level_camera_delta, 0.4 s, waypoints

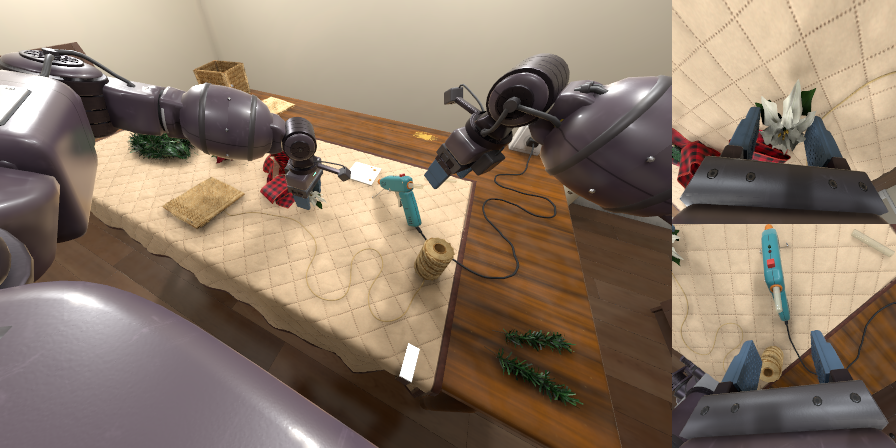R 224 276 370, -14 95 28, 89 0 46, 62. L -75 419 458, 2 100 7, -39 7 -92, 55. Camera 472, 0 76 65, 100 0 0

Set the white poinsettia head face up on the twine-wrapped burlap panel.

R500501500500499500500 L500485500500500500497
